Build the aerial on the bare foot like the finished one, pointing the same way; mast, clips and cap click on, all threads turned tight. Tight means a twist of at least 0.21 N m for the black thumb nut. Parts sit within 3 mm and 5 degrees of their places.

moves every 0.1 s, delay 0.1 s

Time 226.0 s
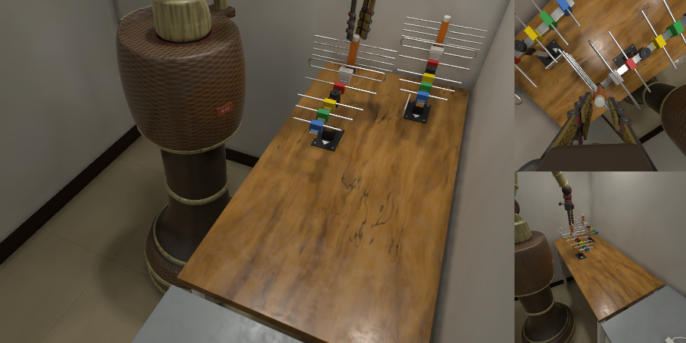C543 R579636567499600499412498452033e510491555

R488454499
R483449497
R479451497
R482462497
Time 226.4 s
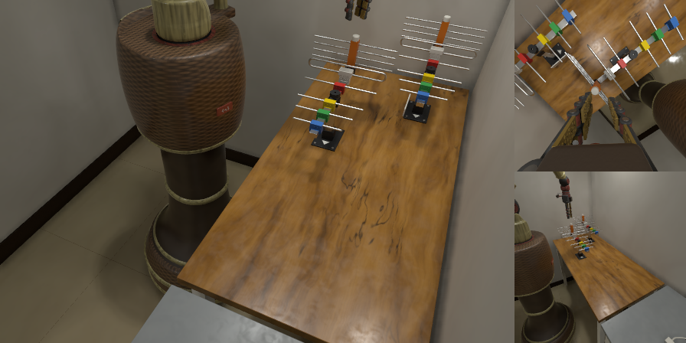C543 R574619566499600499412499452033e498482553

R488474499
R494488499
hold
hold
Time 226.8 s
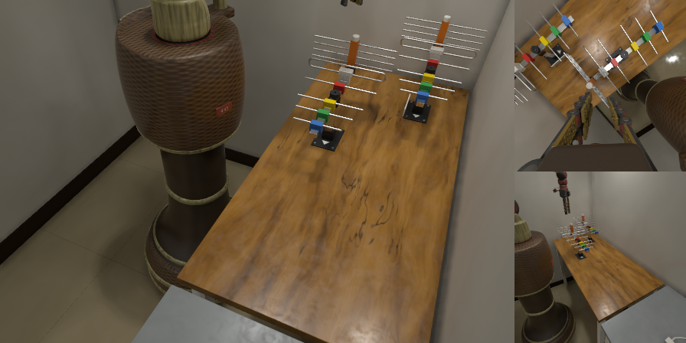C543 R570610566499600499412499452033e489478551

hold
hold
hold
hold
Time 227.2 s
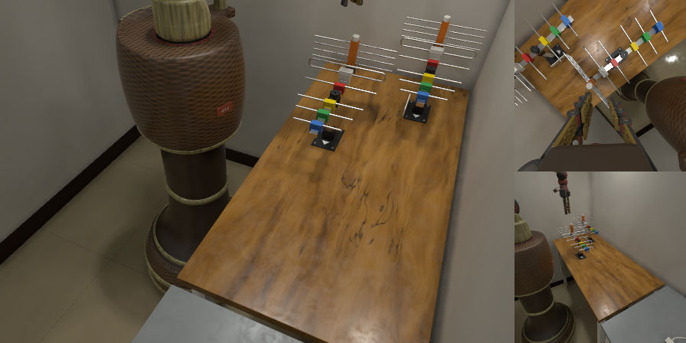C543 R570610565498600499412498452033e489478551

R498498500
hold
hold
hold
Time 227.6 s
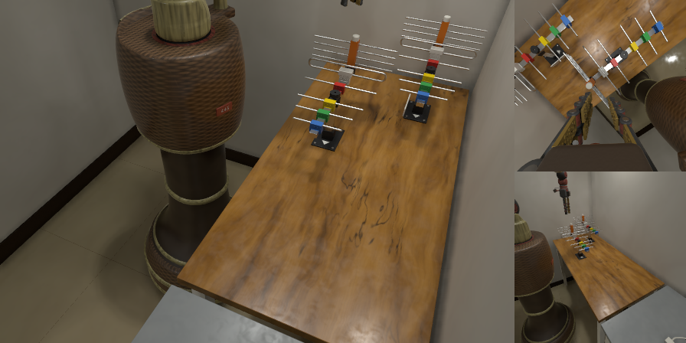C543 R570610565498600499412498452033e489478551

hold
hold
hold
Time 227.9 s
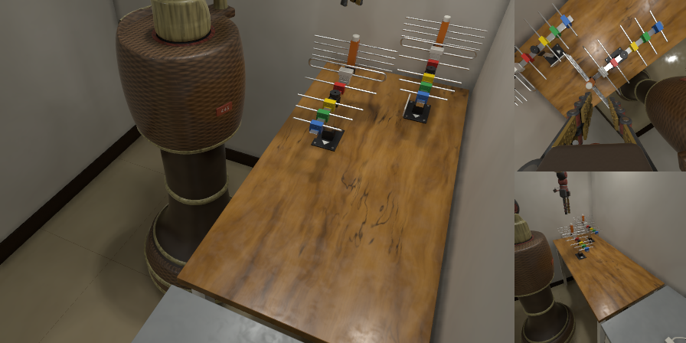C543 R570610565498600499412498452033e488478551

hold
hold
R498498500
done
